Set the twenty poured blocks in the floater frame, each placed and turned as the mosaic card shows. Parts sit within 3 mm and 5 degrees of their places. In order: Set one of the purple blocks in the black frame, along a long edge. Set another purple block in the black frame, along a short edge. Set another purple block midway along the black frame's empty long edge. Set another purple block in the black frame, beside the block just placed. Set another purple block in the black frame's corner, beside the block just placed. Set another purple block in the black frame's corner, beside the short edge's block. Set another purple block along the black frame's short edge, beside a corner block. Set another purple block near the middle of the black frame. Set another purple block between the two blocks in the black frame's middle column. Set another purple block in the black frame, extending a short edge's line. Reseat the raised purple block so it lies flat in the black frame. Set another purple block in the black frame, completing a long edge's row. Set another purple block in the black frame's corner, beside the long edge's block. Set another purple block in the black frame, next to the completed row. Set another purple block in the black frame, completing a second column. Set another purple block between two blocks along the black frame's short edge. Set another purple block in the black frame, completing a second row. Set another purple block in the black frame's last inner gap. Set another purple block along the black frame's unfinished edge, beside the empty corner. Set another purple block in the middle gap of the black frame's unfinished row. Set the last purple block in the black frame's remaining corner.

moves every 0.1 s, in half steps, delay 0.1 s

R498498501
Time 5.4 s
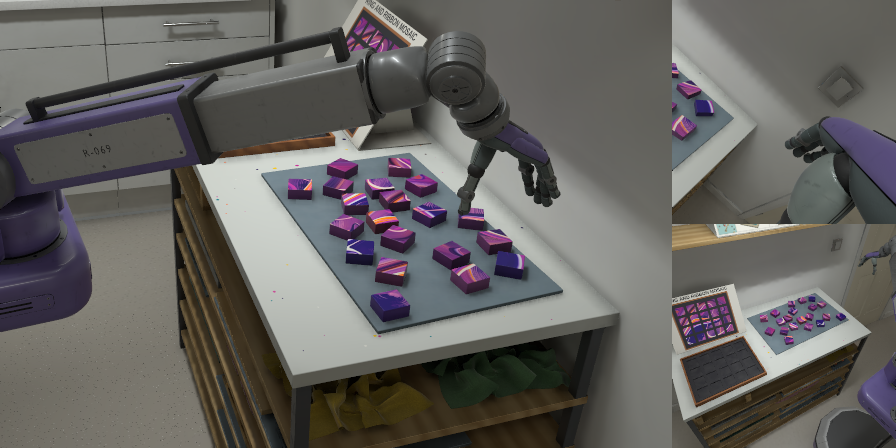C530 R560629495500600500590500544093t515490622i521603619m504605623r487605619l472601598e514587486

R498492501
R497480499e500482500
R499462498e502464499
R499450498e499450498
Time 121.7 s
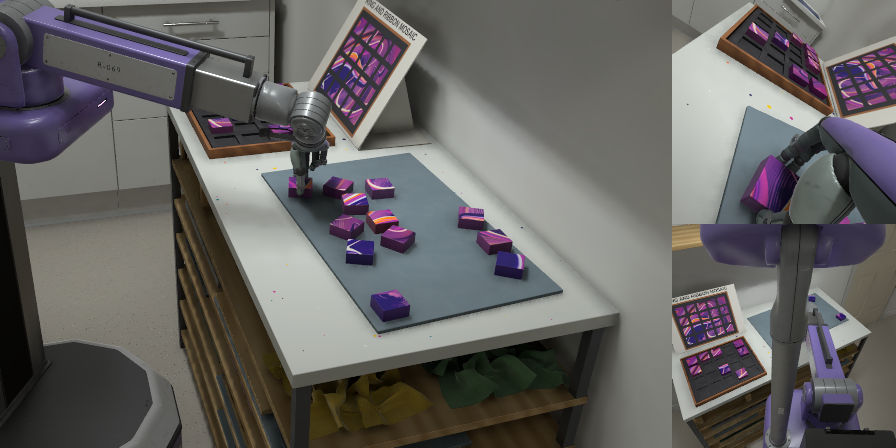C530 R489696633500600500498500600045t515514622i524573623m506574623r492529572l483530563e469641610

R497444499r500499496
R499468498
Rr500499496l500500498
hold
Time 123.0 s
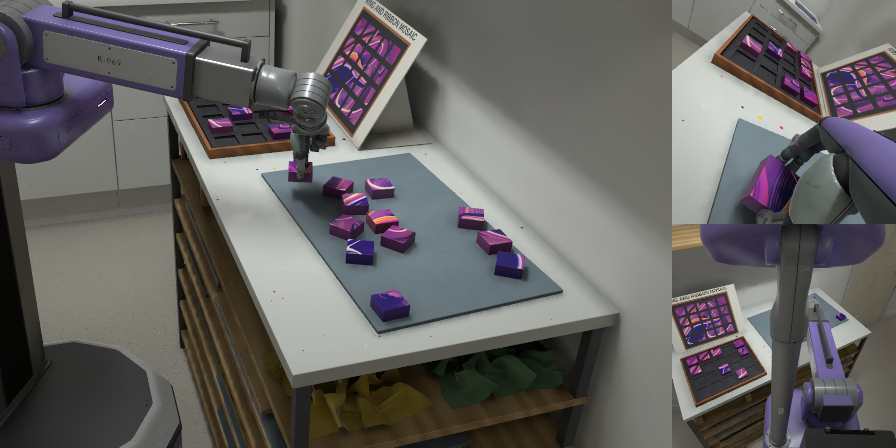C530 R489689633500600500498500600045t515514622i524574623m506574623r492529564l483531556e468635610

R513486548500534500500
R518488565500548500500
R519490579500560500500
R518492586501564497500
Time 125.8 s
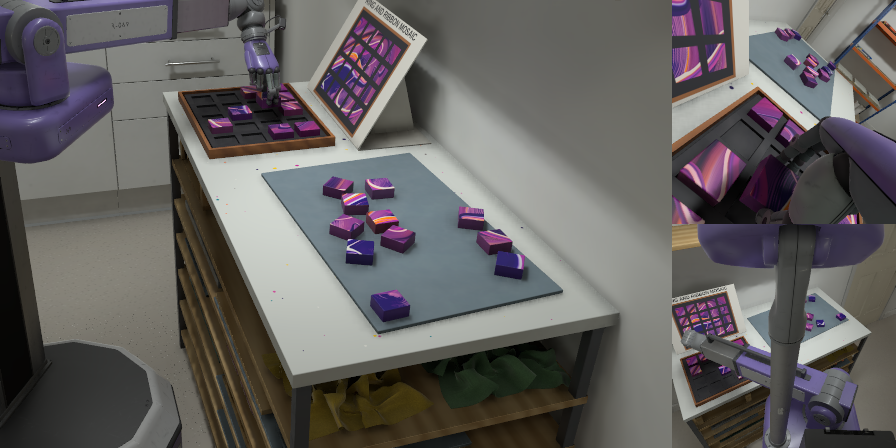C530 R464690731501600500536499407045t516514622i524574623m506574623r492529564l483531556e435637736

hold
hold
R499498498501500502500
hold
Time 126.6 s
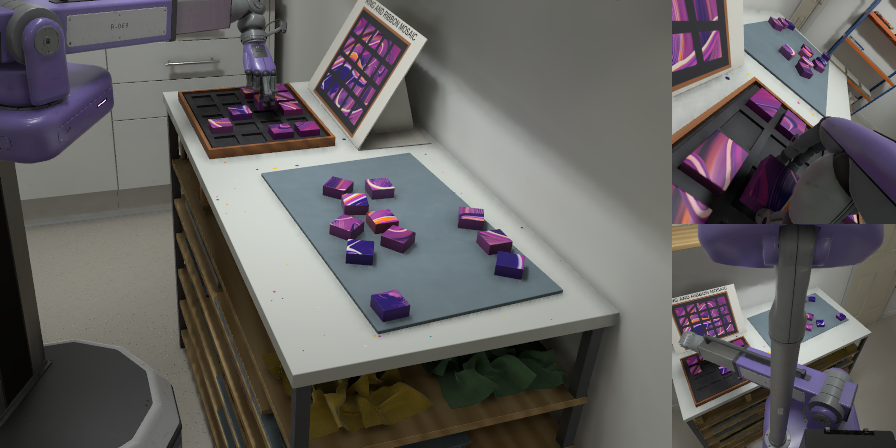C530 R463692732500600499534500406045t516514622i524574623m506574623r492529564l483531556e435640737

R499520498
R499516498
R500512500
hold
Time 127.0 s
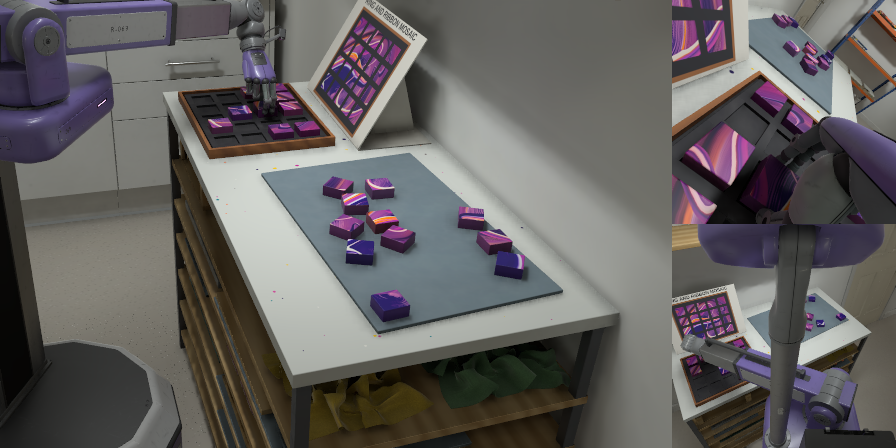C530 R463697732500600500535500406045t516514622i524574623m506574623r492529564l483531556e435643736

R499502498
hold
hold
R499504498t500512498i499493499m500494498r500500499
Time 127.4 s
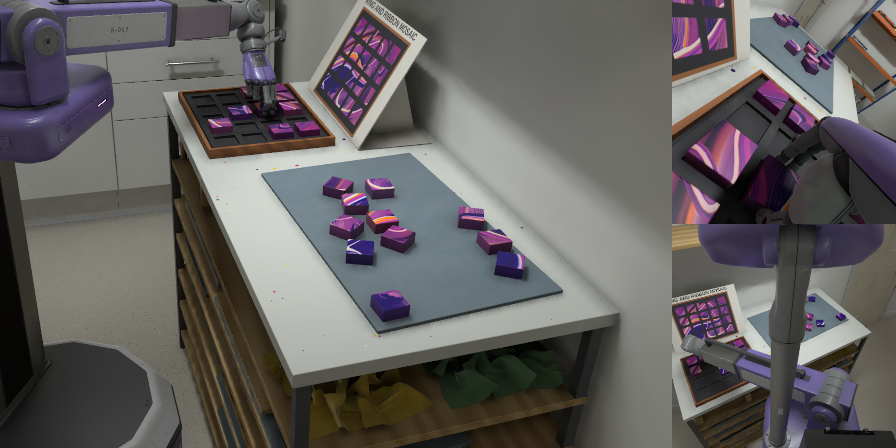C530 R463697732500600500535500406045t516514622i524574623m506574623r492529564l483531556e435643737

R499508498t499500500i499500500m501500500r500501500
Rt500499500i500501500m500501500r499500500
Rr499500500
Rt500499500i500501500m499501500r500500499
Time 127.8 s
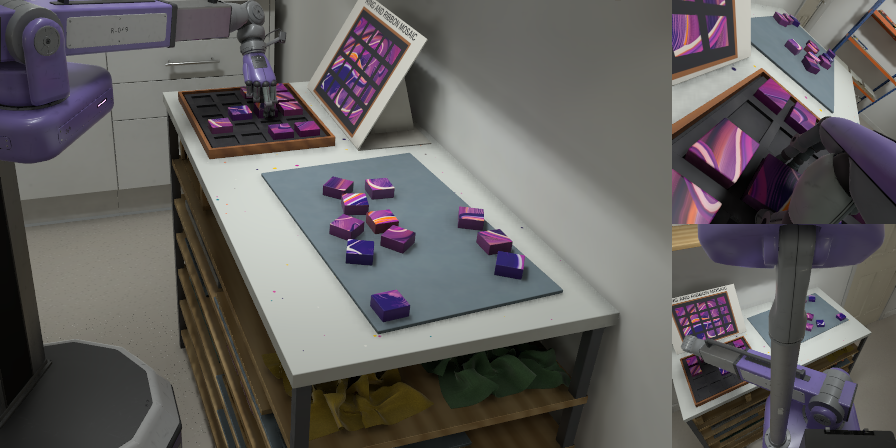C530 R463698732500600500535500406048t516513623i524576623m507576623r492529564l483531556e435644736

R499498498i500501500m500501500r501500500l500500501
R499492498t500495500i500505500m500506500r500500501
R499486498t499492499i500510499m500509500r500501505l500500507
R499472498t499495500r500501506l500499508
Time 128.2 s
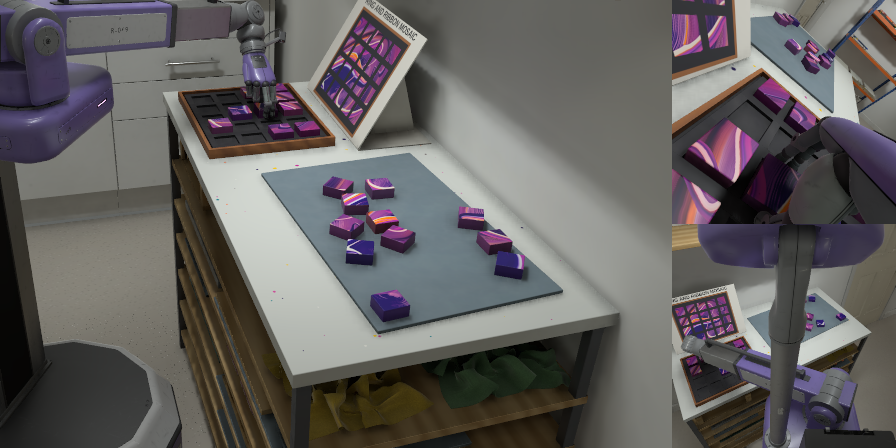C530 R463697732500600500535500406058t516508622i524581623m507581623r492529566l482531558e435643736

R502462495500498500500t499500500i499505500l500500506
R507462480500494500500t500503500r500500506l500500506
R515470462500488500500t500504500r499500505l501500505
R529476433500478500500i500499500l500500505
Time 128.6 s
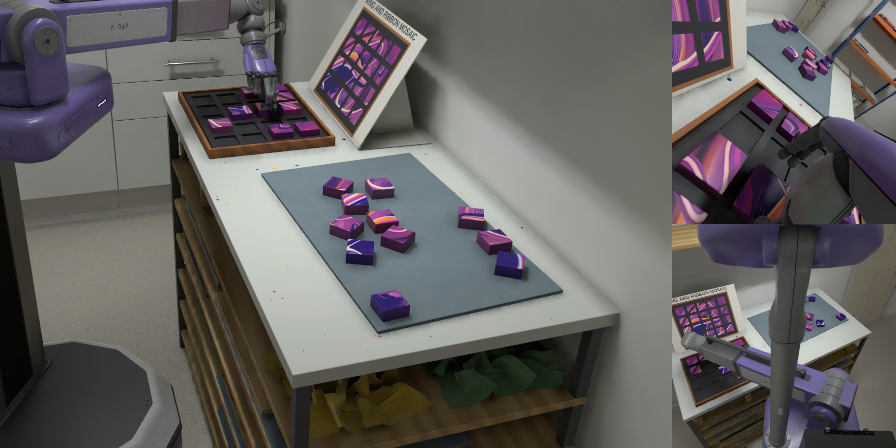C530 R465690728500600500539500408062t515509622i523586623m506585623r492529574l482531566e435637732

R541480409500470500500r500501503l500501502
R551488389499464498500r500501502l500501502
R556492382499460498500
R556496379499460498500r500501501l500501502
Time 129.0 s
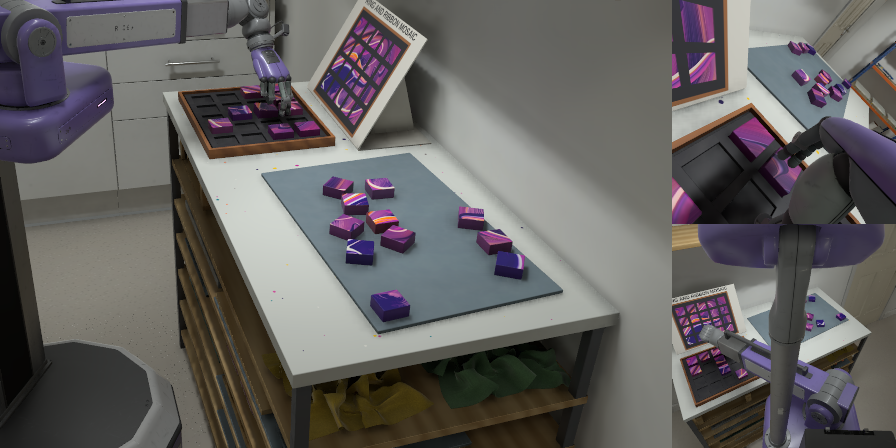C530 R475688708500600500560500420060t515510622i524585623m506585623r492531577l482531569e437635710

R555498380499460498500l500501502
R556498378499460498500
R556498378499458498500
R556498378499460498500
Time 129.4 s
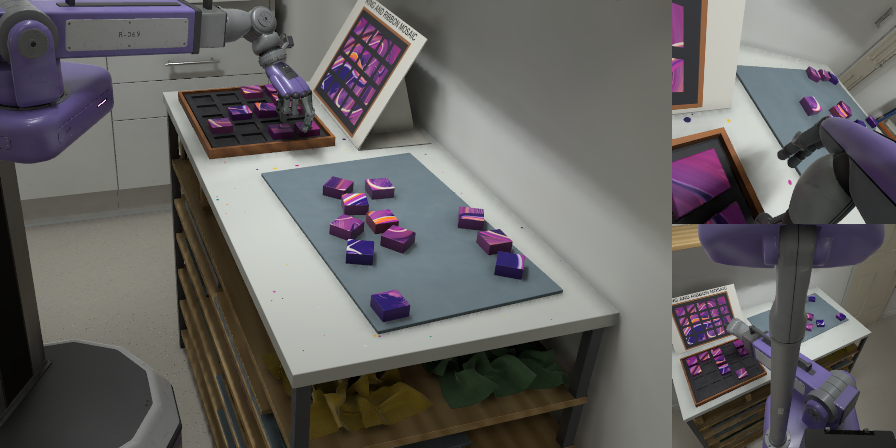C530 R486687684499600500580501440060t515510622i524585623m506585623r492531578l482532570e441634685

R556500378501460497500
R556498378501460497500
R556498378499460498500
R556498379499460498500
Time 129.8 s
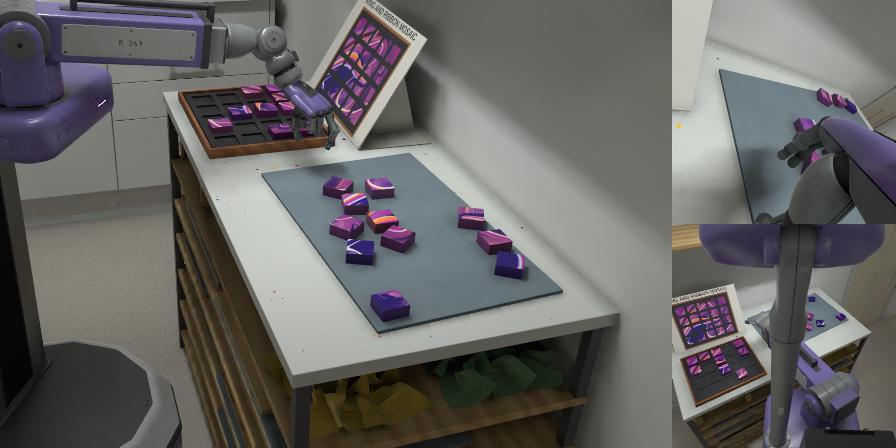C530 R498688660499600500593501464060t515510622i524585623m506585623r492531578l482532570e447634659

R558500378499460498500
R556500379501460497500
R554504383501462497500
R546508394501466497500
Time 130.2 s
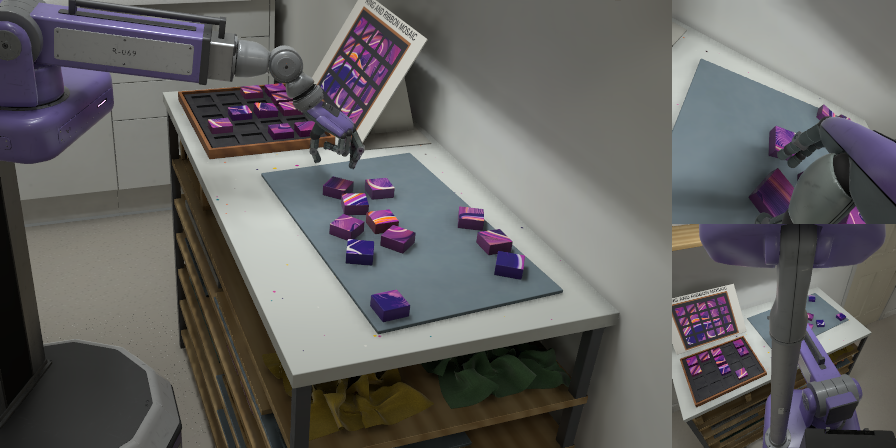C530 R509688637499600500600501492060t515510622i524585623m506585623r492531578l482532570e457635634

R542512406499470498500
R533514427499476498500
R524518445499482498500
R513518465499490498500
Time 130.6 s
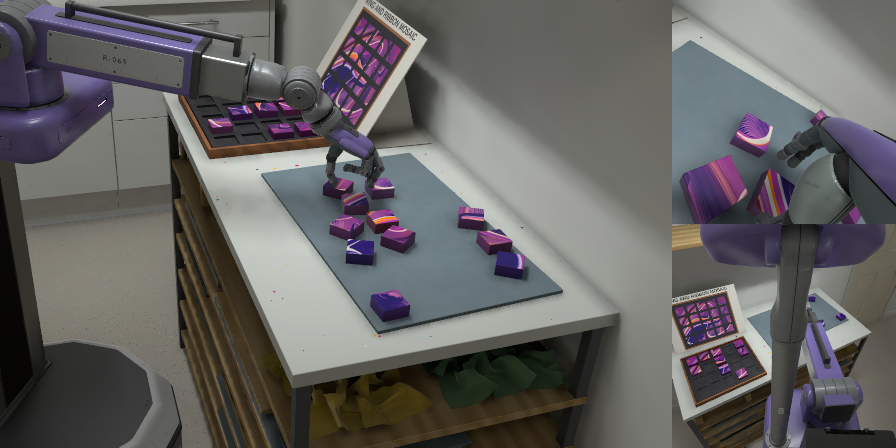C530 R517691621500600500600500510060t515510622i524585623m506585623r492531578l482532570e465638617

R505514481499494498500
R501508493
hold
hold
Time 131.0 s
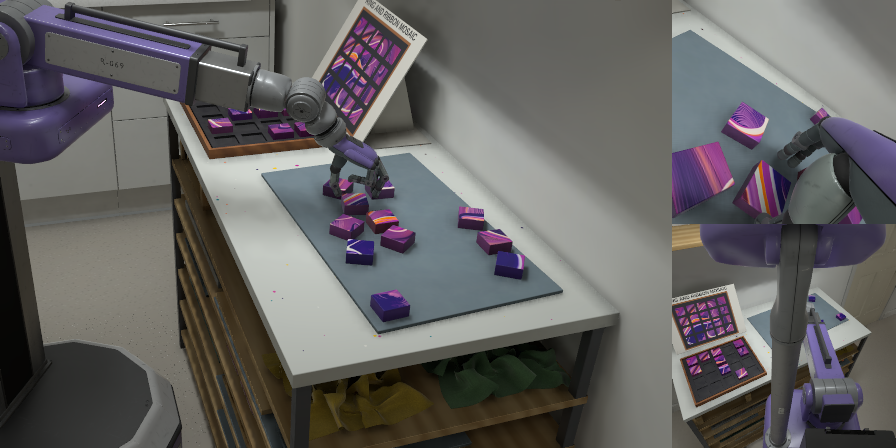C530 R518694619500600500599500513060t515510622i524585623m506585623r492531578l482532570e466640615

hold
R499518498t500503500i500498500m500496500
R499536498t500505500i500496500m500495500
R499532498m500495500
Ri500497500m500495500
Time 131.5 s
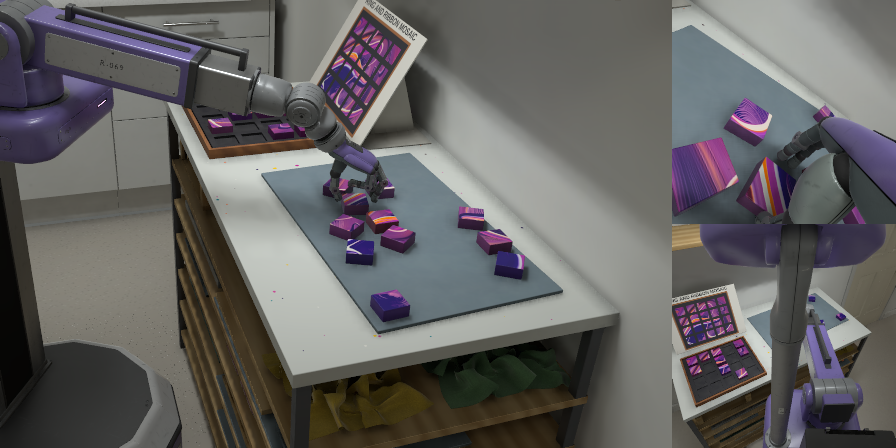C530 R518698619500600500599500512054t515513622i524582623m506581623r492531578l482532570e466644615

Ri500497500m500495500
Rt500502500i500497500m500495500
Rt500498500i500497500m500499500
Ri500496500
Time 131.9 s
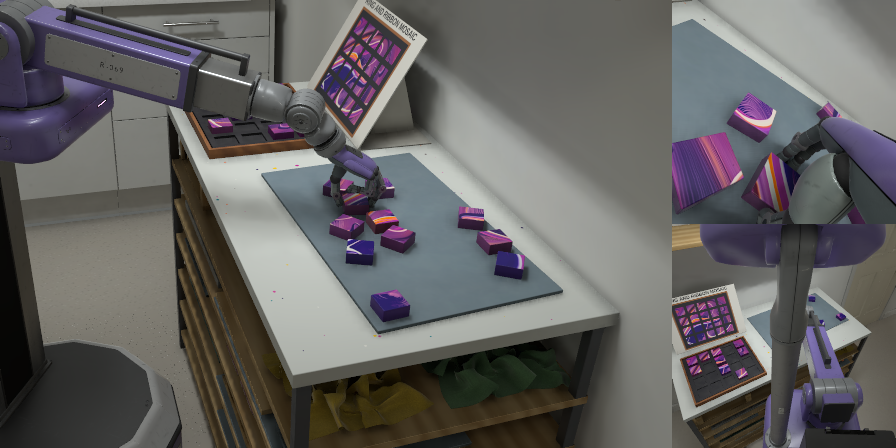C530 R518699619500600500599500512049t515514623i524578623m506578623r492531578l482532570e466644615

Ri500495500
Ri500495500
Rt500506499i500497500m500497499
Rt501516497i499494499m500493498r500499497l501500498
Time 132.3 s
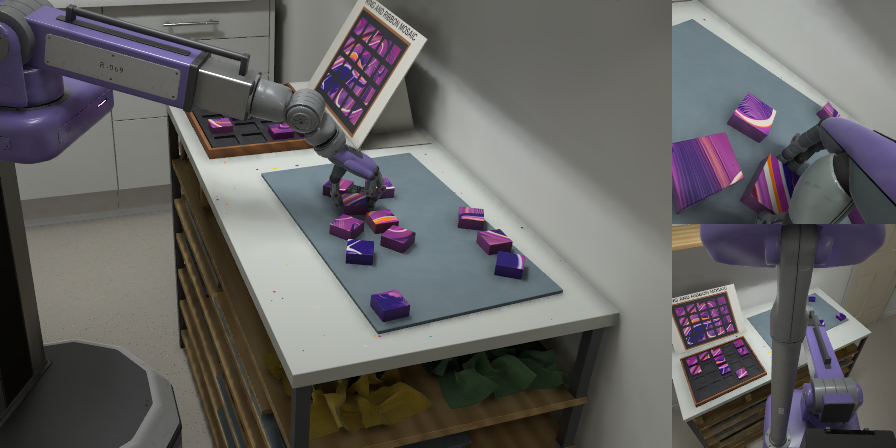C530 R518699619500600500599500512049t515513622i524575623m506577623r492531578l482532570e466644615

Rt502524495i499490498m500489497r500499496l501499496
R498492501t502525494i499488498m499488497r500499496l502499496
R498480501500502500500i499487498r500499496l502499496
R497462499r500499496l502500496
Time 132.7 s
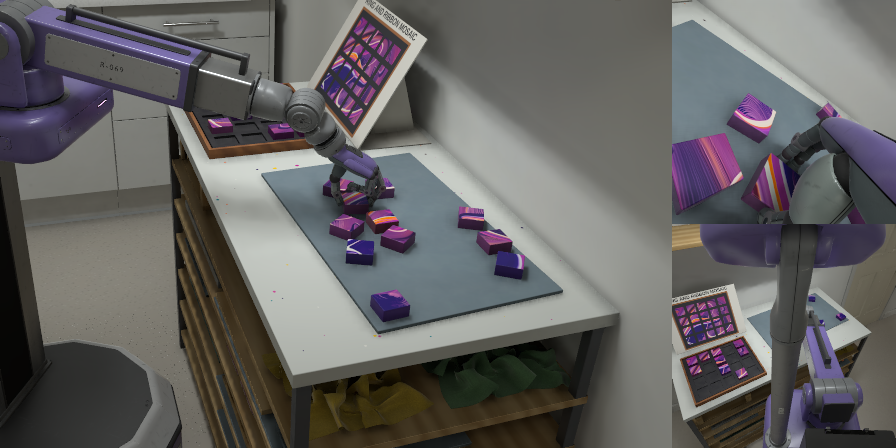C530 R518698619500600500599500512045t515516622i524575623m506575622r492530575l483531566e466643615

R499442498i499487498r500499496l501499496
R499446498r500499496l501499496
R499468498r500499496l500499496
Rr500499496
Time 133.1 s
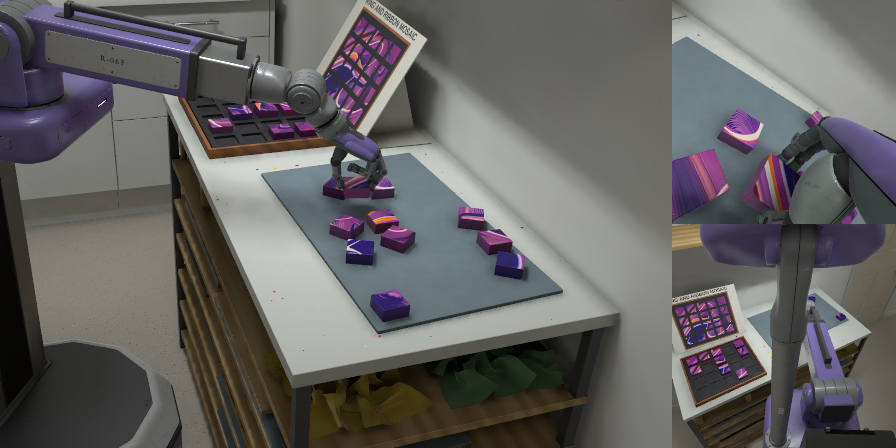C530 R518689619500600500599500512045t515516622i524575623m506575622r492529570l484530561e466636615

Rr500499496
Rm500488497r500499496l500501499
R497496502
R493492513500504500500
R488486532500508500500r500500497l500501499
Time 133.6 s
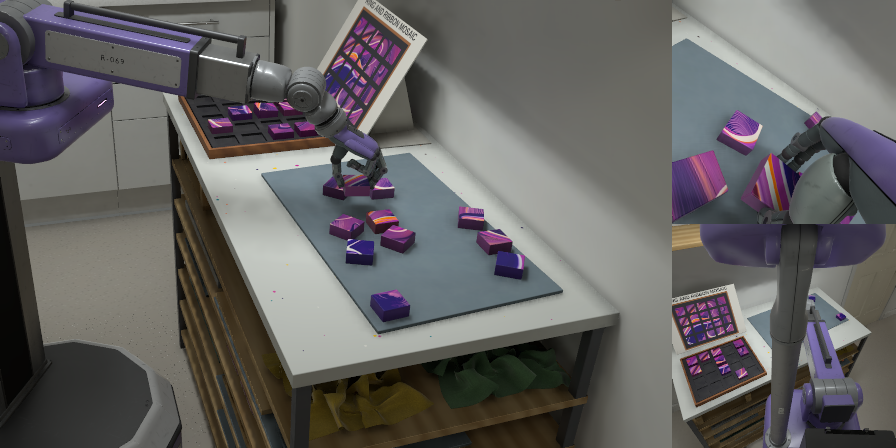C530 R518688620500600500599500511045t515516622i524575623m506575623r492528566l483531558e465635616

R478484560500516500500
R469486584500524500500
R460490600500528500500
R456494607500528500500
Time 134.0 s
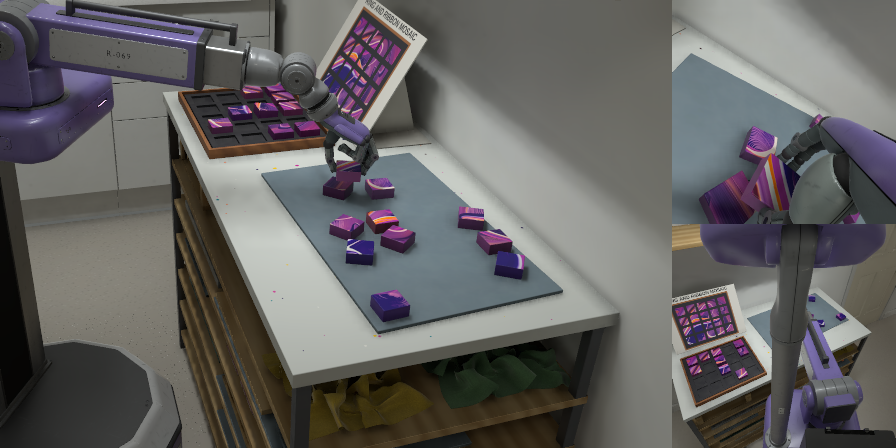C530 R512686635500600499600500496045t515516622i524575623m506575623r492528564l483531557e459633632

R452496611500530500500
R452498611502530499500
R449498613502530499500
R446498612503530501500
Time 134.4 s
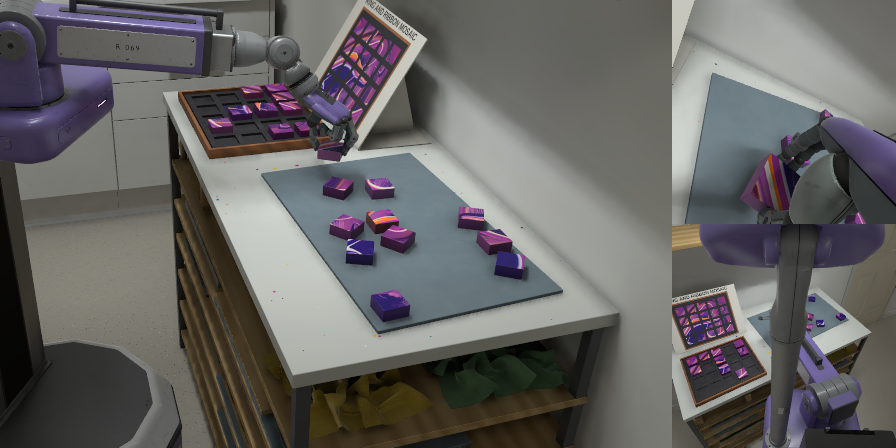C530 R502686658501600499597499475045t515516622i524575623m506575623r492528564l483531556e450633655

R445498611501530502500
R443498612501530502500
R440498611501530502500
R437498613503532501500
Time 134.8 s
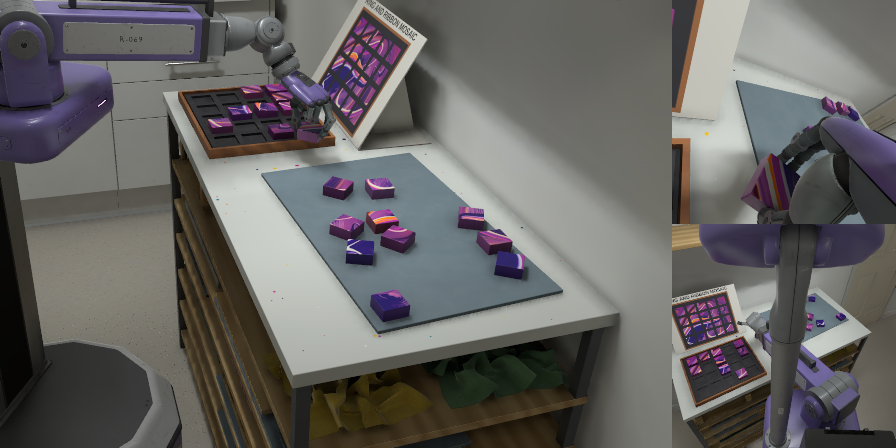C530 R491685681501600499589499455045t515516622i524575623m506575623r492528564l483531556e442633678

R436500611503530501500
R433500610501530502500
R429500611502530503500
R429500611502530503500
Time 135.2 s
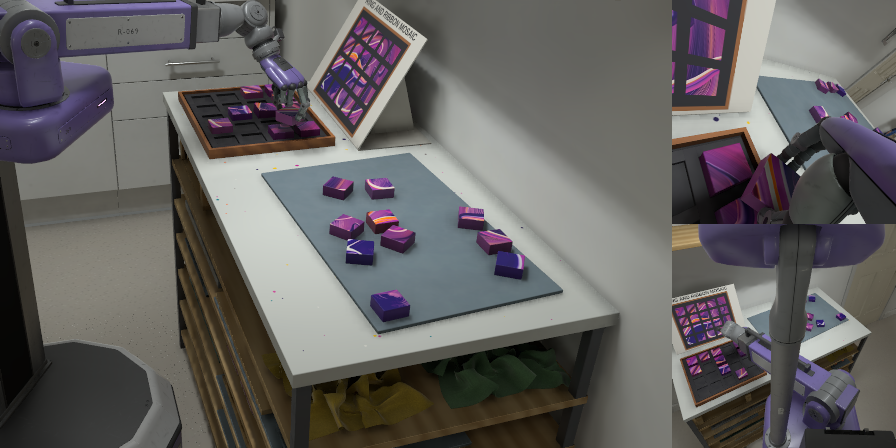C530 R477685704501600499578499437045t515516622i524575623m506575623r492528564l483531556e434633702

R425500613502530503500
R424500611502530503500
R422500607502530503500
R421500606502530503500
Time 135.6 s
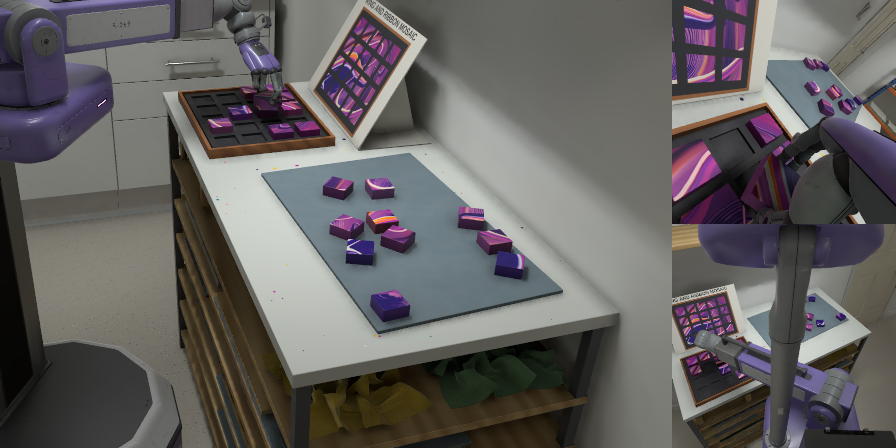C530 R462686726501600500562499422045t515516622i524575623m506575623r492528564l483531556e425633725

R420502604502530503500
R421504601502530503500
R426508594502526503500
R435512580502522503500
